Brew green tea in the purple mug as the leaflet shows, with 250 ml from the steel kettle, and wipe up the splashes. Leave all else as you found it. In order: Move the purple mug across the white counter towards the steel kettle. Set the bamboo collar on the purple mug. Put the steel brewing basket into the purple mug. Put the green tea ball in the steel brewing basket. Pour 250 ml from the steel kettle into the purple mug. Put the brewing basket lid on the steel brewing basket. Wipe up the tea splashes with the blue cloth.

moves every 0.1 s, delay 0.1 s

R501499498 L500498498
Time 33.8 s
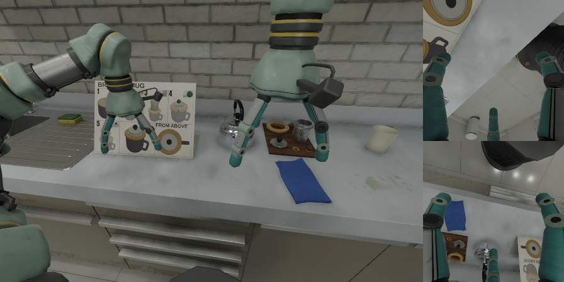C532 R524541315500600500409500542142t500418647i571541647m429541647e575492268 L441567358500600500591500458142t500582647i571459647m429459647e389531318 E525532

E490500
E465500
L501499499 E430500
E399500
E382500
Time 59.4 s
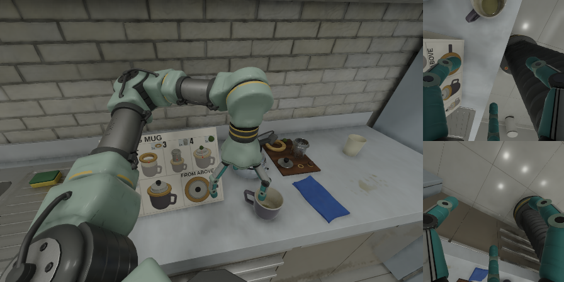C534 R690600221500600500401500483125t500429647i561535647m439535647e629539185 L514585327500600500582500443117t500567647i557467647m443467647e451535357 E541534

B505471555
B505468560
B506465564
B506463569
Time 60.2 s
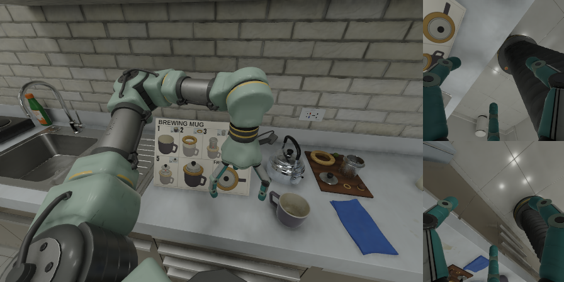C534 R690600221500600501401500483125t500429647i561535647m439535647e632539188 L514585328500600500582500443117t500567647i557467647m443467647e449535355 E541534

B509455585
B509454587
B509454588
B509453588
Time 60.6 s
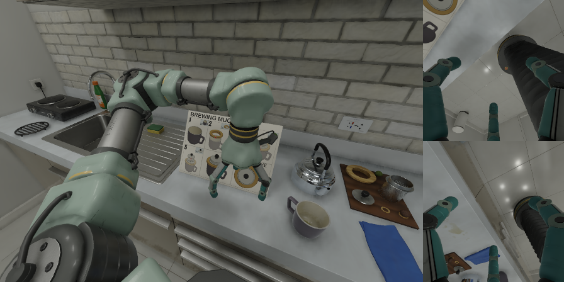C534 R690600221500600500402500483125t500429647i561535647m439535647e632539188 L514585328500600500582500443117t500567647i557467647m443467647e449535355 E541534

B509453589
B509453589
B509453589
B509453587
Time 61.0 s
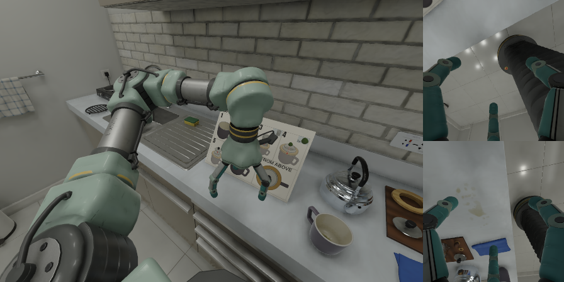C534 R690600222500600500401500483125t500429647i561535647m439535647e632539188 L514585328500600500582500443117t500567647i557467647m443467647e449535355 E541534

B509454586
B509455584
B509457582
B508458579
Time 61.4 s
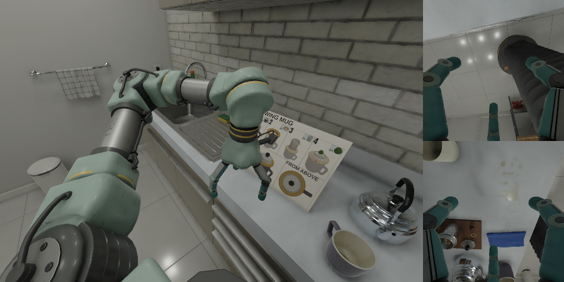C534 R690600222500600500402500483125t500429647i561535647m439535647e632539188 L514585328500600500582500443117t500567647i557467647m443467647e449535355 E541534

B507460576
B507462572
B507464568
B506466564
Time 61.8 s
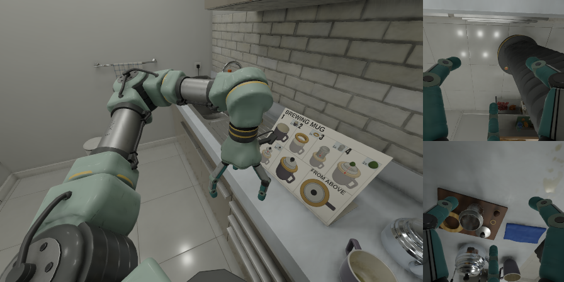C534 R690600222500600500402500483125t500429647i561535647m439535647e629539185 L514585328500600500582500443117t500567647i557467647m443467647e450535358 E541534

B505468559
B505471554
B504474549
B503477544
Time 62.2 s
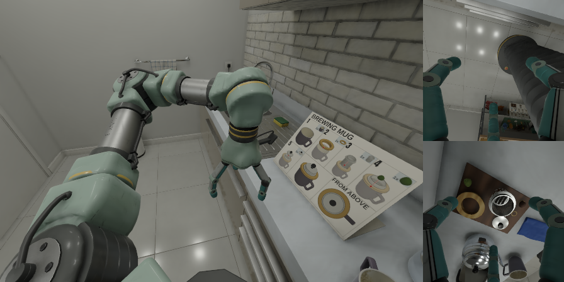C534 R690600222500600500402500483125t500429647i561535647m439535647e630539187 L514585328500600500582500443117t500567647i557467647m443467647e449535356 E541534

B503480538
B503483531
B502486525
B501490519
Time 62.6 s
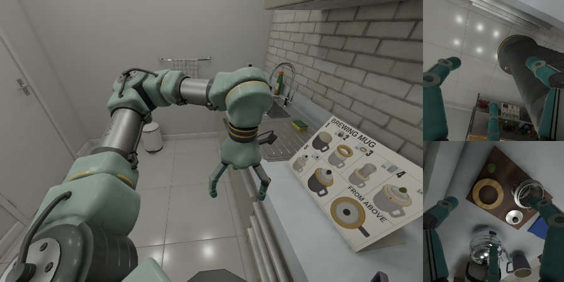C534 R690600222500600500402500483125t500429647i561535647m439535647e628539185 L514585328500600500582500443117t500567647i557467647m443467647e450535358 E541534

B501493513
B500497506
hold
hold
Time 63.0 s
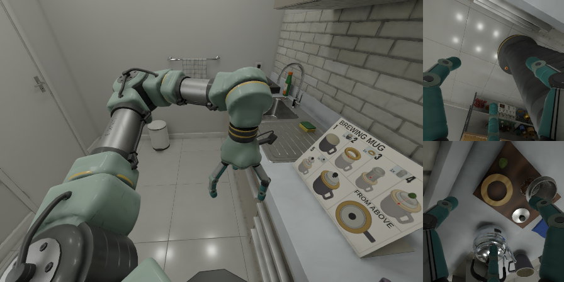C534 R689600221500600500402500483125t500429647i561535647m439535647e628539185 L514585327500600500582500443117t500567647i557467647m443467647e450535357 E541534

hold
hold
hold
E497501
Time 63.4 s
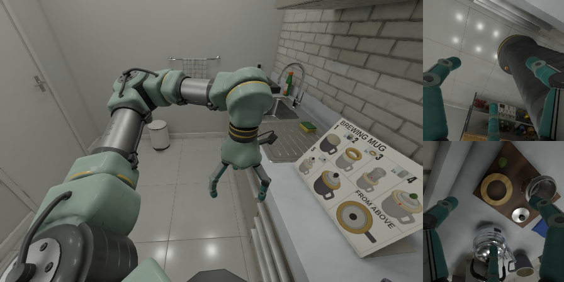C534 R690600221500600500401500483125t500429647i561535647m439535647e629539184 L514585327500600500582500443117t500567647i557467647m443467647e451534357 E541534

E482503
E456507
E424512
E393518
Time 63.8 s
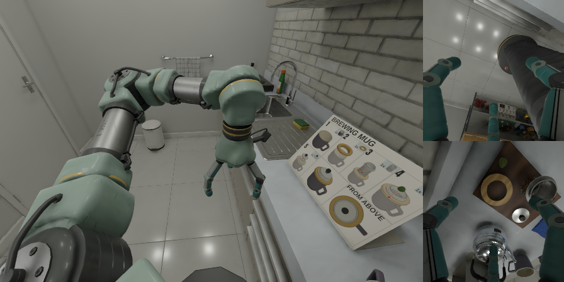C535 R690599240500600500404500473125t500429647i561535647m439535647e632539198 L504585329500600500587500451117t500567647i557467647m443467647e439534352 E536535

E367522
E348525
E338527
E338527
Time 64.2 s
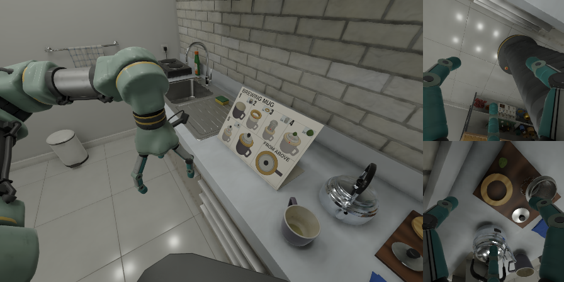C540 R656598340500600500432500427125t500429647i561535647m439535647e629537274 L452583319500600500600500504117t500567647i557467647m443467647e383532304 E504540

E348525
E366522
E392518
E424513
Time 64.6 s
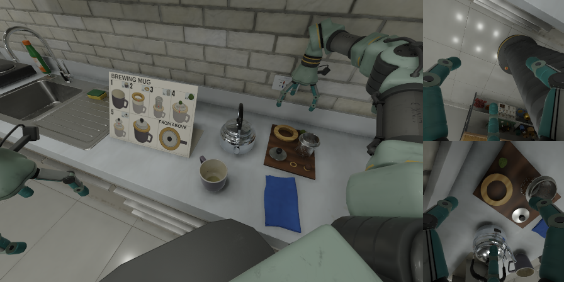C546 R561596414500600500488500401125t500429647i561535647m439535647e578535345 L409581276500600500578500562117t500567647i557467647m443467647e362530224 E468546

hold
hold
hold
hold
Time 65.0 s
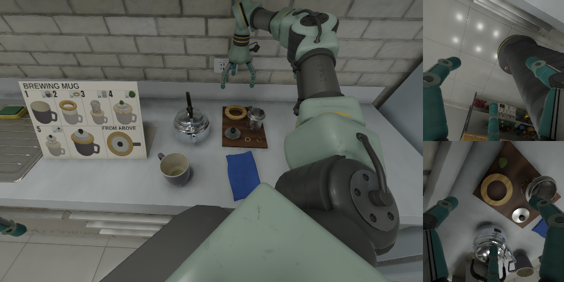C548 R523595424499600500508500400125t500429647i561535647m439535647e554535359 L402581258500600500564500577117t500567647i557467647m443467647e366530198 E457548

hold
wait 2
R504514496500498500500
R507530494500496500500t500501500
R511543493500495500500
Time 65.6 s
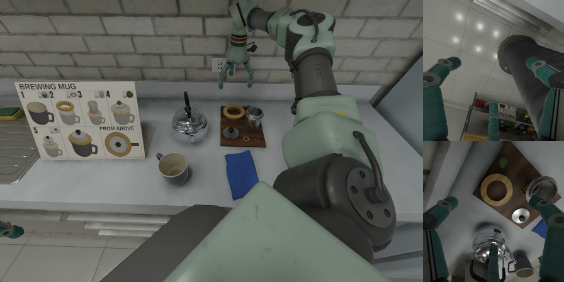C548 R523597423500600500510500400125t500429647i561535647m439535647e554535360 L402581258500600500564500577117t500567647i557467647m443467647e366530197 E456548

R511543493500495500500
R509531494
hold
R501503497501499500500
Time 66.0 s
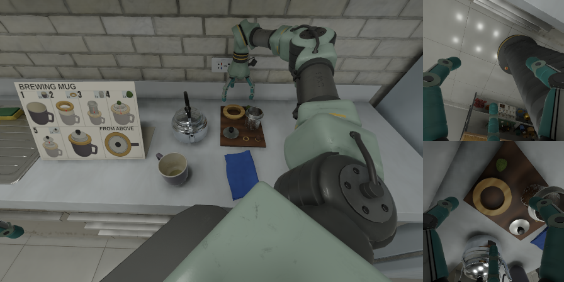C548 R526611422500600499515499401125t500430646i561535647m439535647e558542359 L402581258500600500564500577117t500567647i557467647m443467647e366530197 E456548

hold
hold
hold
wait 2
R501499499
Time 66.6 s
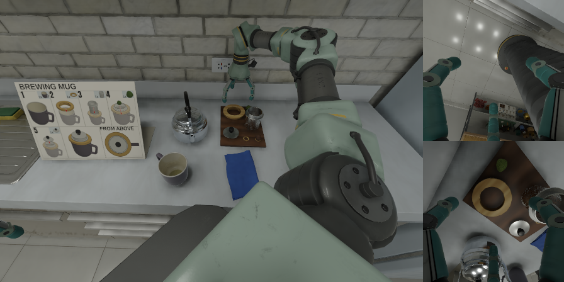C548 R526611422500600500515500401125t500430646i561535647m439535647e559542359 L402581258500600500564500577117t500567647i557467647m443467647e366530197 E456548

hold
hold
hold
R500520501 L500499498
R500541503
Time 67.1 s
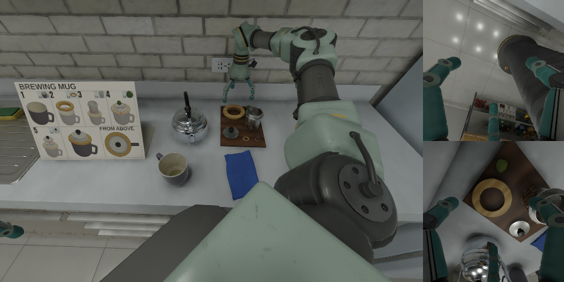C548 R527612422500600500515500401125t500430646i561535647m439535647e559543360 L402581258500600500564500577117t500567647i557467647m443467647e366530197 E456548

R501557504
R500558502500500500500t500501500i499500500m501500500
R500547500t500504501i494496501m506496501
R500534498t500502500i498499500m502499500
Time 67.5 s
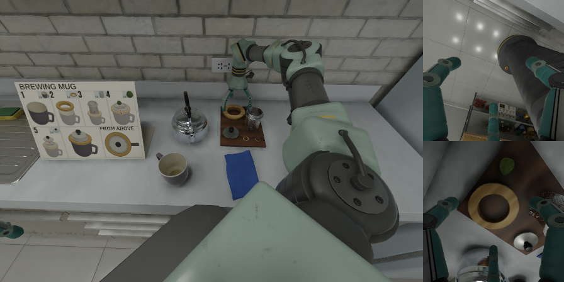C548 R527630424500600500515499401123t500431647i560535647m440535647e554553361 L401581258500600500564500577117t500567647i557467647m443467647e366530197 E456548

R500518498t500505501i494496501m506496501
Rt500499500i501501500m499501500
hold
Rt500501499i498499499m502499499
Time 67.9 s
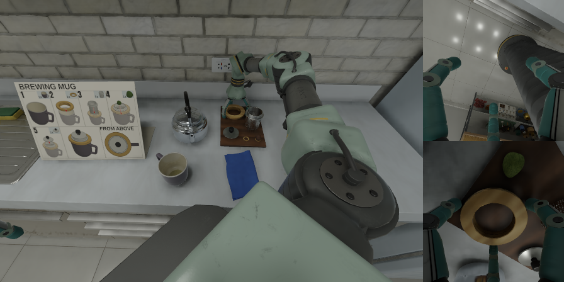C548 R527637424500600500515500401114t500434647i556532647m444532647e553556361 L402581258500600500564500577117t500567647i557467647m443467647e366530197 E456548

R500498498t500505499i497498499m503498499
Rt500505500i497498500m503498500
Rt500504500i496497500m504497500
hold
Rt500501500i496498500m504498500
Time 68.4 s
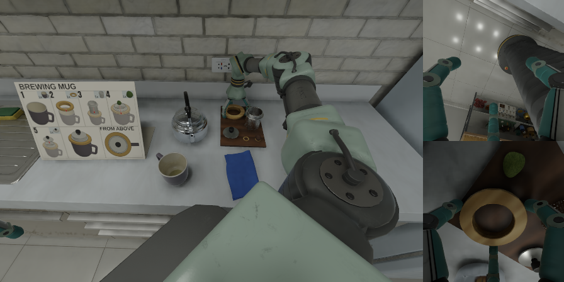C548 R527637424500600500515500401108t500437646i554531646m447531646e553556361 L402581258500600500564500577117t500567647i557467647m443467647e366530197 E456548

Rt500507501i489494501m511494501
Rt500513501i482490500m518490500
Rt500514501i481490500m518490500
Rt500513500i482490500
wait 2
R500479498m518490500
R500460497
R498445495500502500500
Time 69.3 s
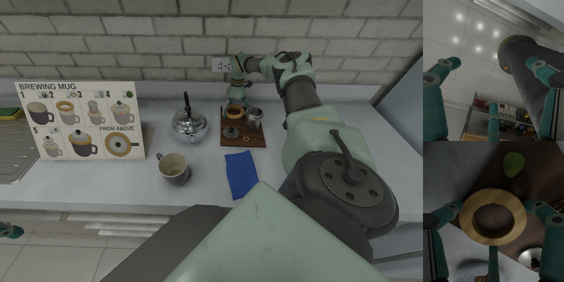C548 R527636424500600500515500401105t500438647i552530647m448530647e554555361 L402581258500600500564500577117t500567647i557467647m443467647e366530197 E456548

R495443489500505500500
R487453477500507500500
R480465464500507500500
R473478453500507500500
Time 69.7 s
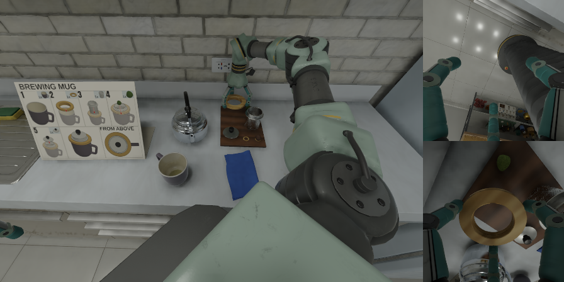C548 R524617420500600500510500401105t500438647i553530647m448530647e561545359 L401581258500600500564500577117t500567647i557467647m443467647e366530197 E456548

R469484446499507500500e517490493
R467488443499508500500e511491495
R465490441499507500500
R464492440500507500500
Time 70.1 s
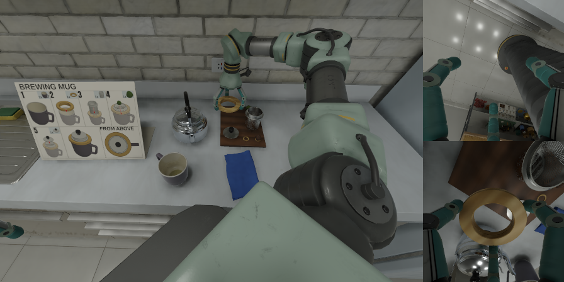C548 R514612403500600500502500400105t500438647i552530647m448530647e567542357 L401581258500600500564500577117t500567647i557467647m443467647e366530197 E456548

R463493440500507500500
R462493440499508500500
R462494440499508500500
R461495441499508500500
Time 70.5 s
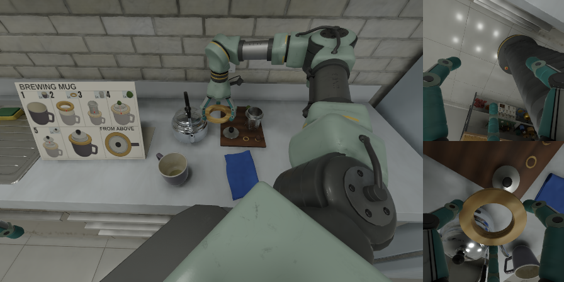C548 R503611386500600501494501400105t500438647i552530647m448530647e567541357 L401581258500600500564500577117t500567647i557467647m443467647e366530197 E456548

R460496442500507500500i483489500m517489500e472493508
R459497443499507500500
R458497444499507501500
R456497444499508501500
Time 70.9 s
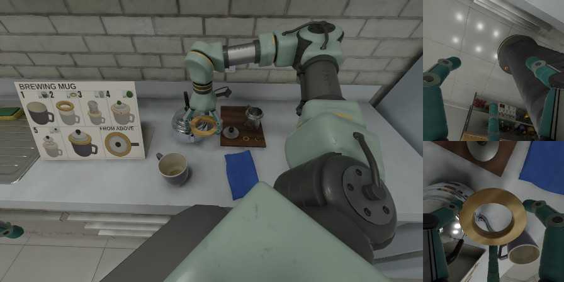C548 R488609364501600500485500401105t500438647i553530647m448529647e555538360 L401580258500600500564500577117t500567647i557467647m443467647e366530197 E456548

R455498445500508501500
R455499446500508500500
R455499446500507500500
R455499446499507500500e435499500
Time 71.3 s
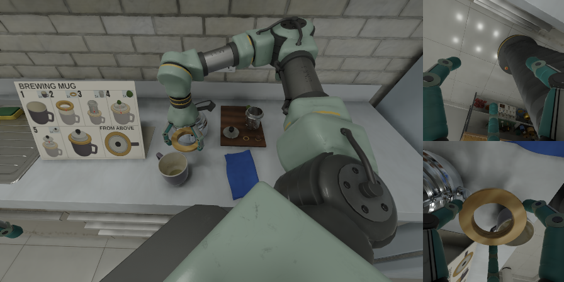C548 R475609349500600501477501403105t500438647i553529647m448529647e542538362 L402580258500600500564500577117t500567647i557467647m443467647e366530197 E456548

R457499449499507501500
R470499463
R485499480
hold
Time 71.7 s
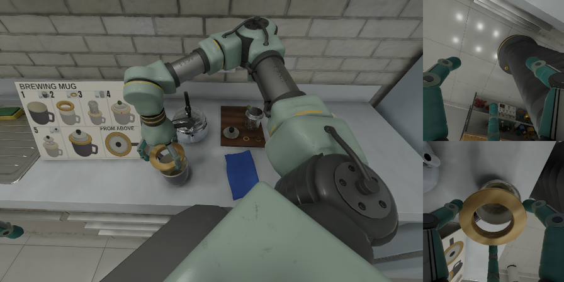C548 R460610332500600500469500405105t500438647i553529647m448529647e522538362 L402581258500600500564500577117t500567647i557467647m443467647e367530198 E456548

R501499499
hold
hold
hold
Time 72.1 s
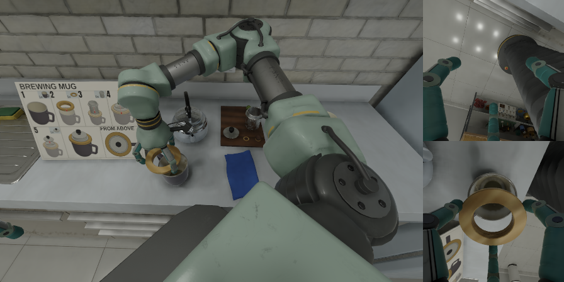C548 R459610331500600500469500405105t500438647i553529647m448529647e521538362 L402581258500600500564500577117t500567647i557467647m443467647e366530197 E456548

hold
R501499500
hold
hold
R509506502
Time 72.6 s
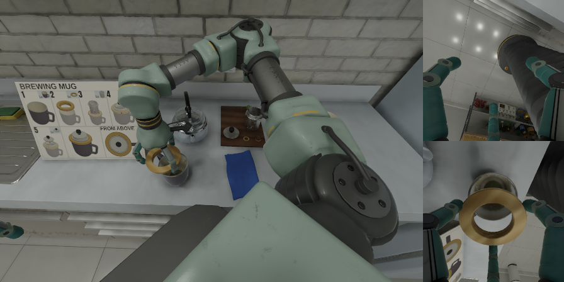C548 R459610331500600500469500405105t500438647i553529647m448529647e521538362 L402581258500600500564500577117t500567647i557467647m443467647e367530197 E456548

R517513503
R519519504
R515519503
R508517501
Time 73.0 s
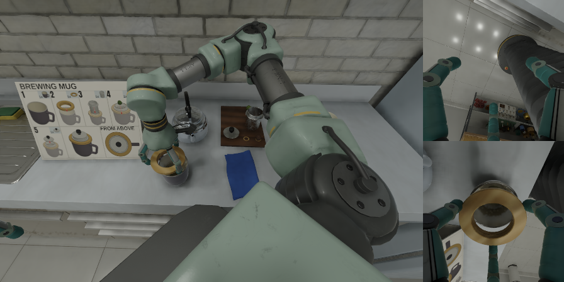C548 R463613332500600500469500405105t500438647i553529647m448529647e525541363 L402581258500600500564500577117t500567647i557467647m443467647e367530197 E456548

R504512500
R502507499
hold
hold
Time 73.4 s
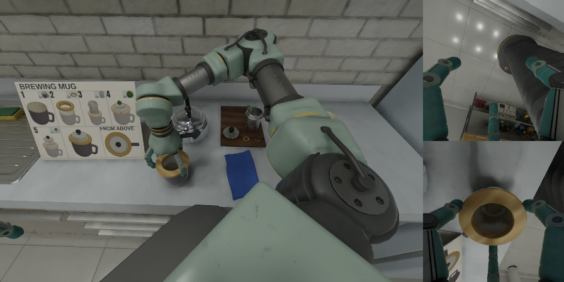C548 R465618333500600500469500405105t500438647i553529647m448529647e526544363 L402581258500600500564500577117t500567647i557467647m443467647e367530197 E456548

R501500499
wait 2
Rt500507500i492494500m508494500
Rt500499500i500500501m500500501
Rt500499500i501501500m499501500
Rt500498500i502501500m498501500
Rt500497500i503502500m497502500
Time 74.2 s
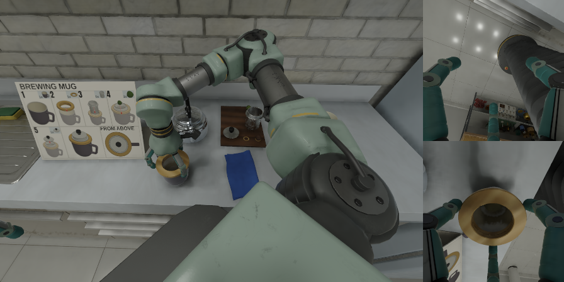C548 R465619333500600500469500405109t500436647i554530647m446530647e526544363 L402581258500600500564500577117t500567647i557467647m443467647e367530198 E456548

Rt500496500i504502500m496502500
Rt500498500i503502500m497502500
hold
hold
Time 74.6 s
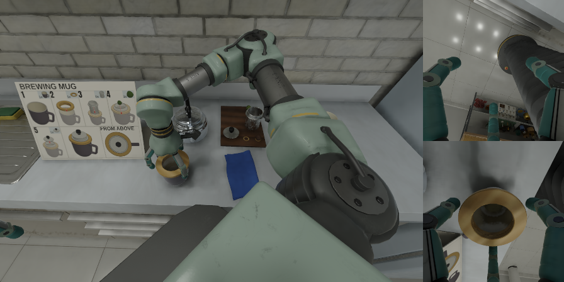C548 R465619333500600500469500405117t500433647i558533647m442532647e526544363 L402581258500600500564500577117t500567647i557467647m443467647e367530197 E456548

Ri500501500
hold
R501498499m500501500
R501497499
R501496499
R504490502t500501500
R511479508501500500500
R522475517t500502500i499500500m501500500
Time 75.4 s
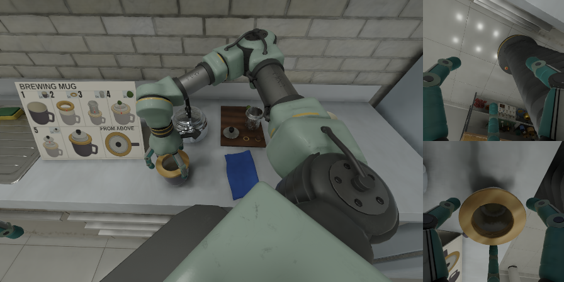C548 R465617333500600500469500405117t500433647i558533647m442533647e528542363 L402581258500600500564500577117t500567647i557467647m443467647e367530197 E456548

R534479526t500507501i493496501m507496501
R544488534500499499500t500504500i497498499m503498499
R550495539t500499500i501500500m499500500e559496494
R552499542t500503500i496498500m503498500
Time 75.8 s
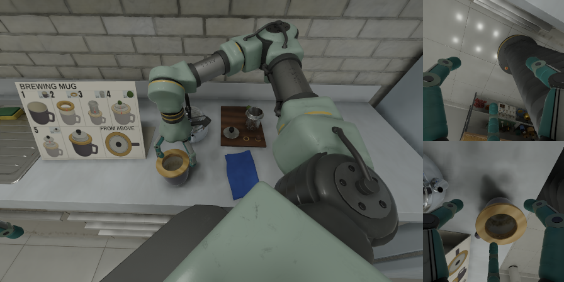C548 R476611342500600500469500405108t500438647i554531647m447531647e545540362 L402581258500600500564500577117t500567647i557467647m443467647e367530197 E456548

R553501542500499500500t500501500i498499500m502499500
R553500542t500504500i497498500
R554499542t500500499
R553497543501499500500t500504500i494497500m506497500
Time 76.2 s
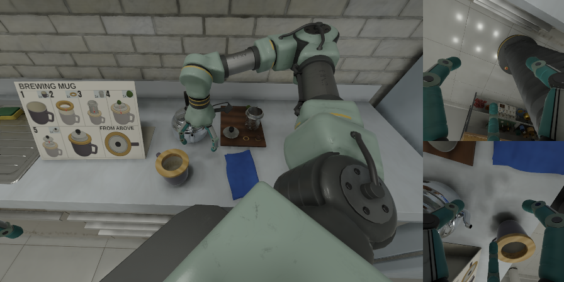C548 R493611356500600500470500404104t500440647i552530647m448530647e566541357 L402580258500600500564500577117t500567647i557467647m443467647e366530197 E456548

R553496543t500503500i497498500m503498500
R553495543t500504500i497498499m503498499
R553494543500499499500t500503500i498499500m502499500
R553492543i497498500m503498500
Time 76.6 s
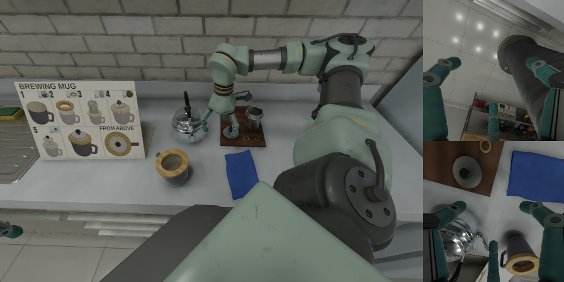C548 R509610369499600500471500404096t500443647i548528647m452528647e577544352 L401580258500600500564500577117t500567647i557467647m443467647e366530197 E456548

R552490543500498499500t500503500
R551488543t500503500i497498500m504498500
R551488543t500503500
R551487543501499500500t500504500i496498500m504498500
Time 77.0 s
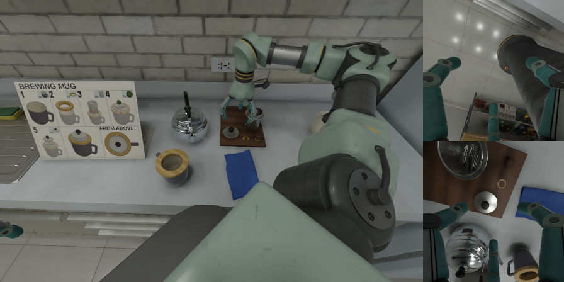C548 R529607386500600499473499404088t500447647i545526647m455526647e588548346 L401580258500600500564500577117t500567647i557467647m443467647e366530197 E456548

R552487543t500501500i499500500m501500500e503498497
R543489535501499499500t500504499i494497499m506496499e500495499
R527493521501499499500t500503500i499499500m501499500
R511496508t500505500i494496500m506496500
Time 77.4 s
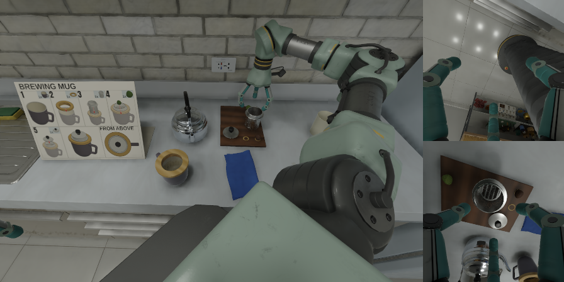C548 R545604400500600500474499404079t500451646i541523646m460523646e589548345 L401581258500600500564500577117t500567647i557467647m443467647e366530197 E456548

Rt500500501i501501500m498501500
Rt500499500m498501500
hold
hold
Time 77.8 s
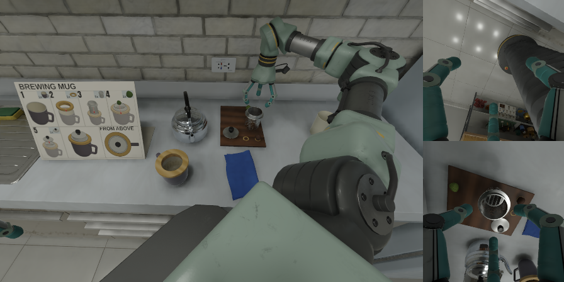C548 R546604401500600500474500403078t500452647i540523646m460523647e589547345 L401581258500600500564500577117t500567647i557467647m443467647e366530197 E456548

hold
R500498498
hold
R499497497
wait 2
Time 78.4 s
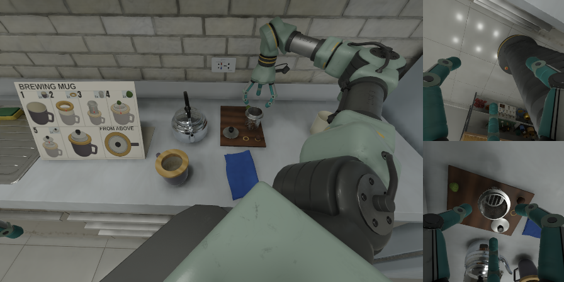C548 R546604401500600500474500403080t500452646i541524646m459524647e589547345 L401581258500600500564500577117t500567647i557467647m443467647e366530197 E456548

hold
R500519498
R501538498m501500500
R501545498t500505500i495497500m506497500
R501536498t500502500i499499500m501499500
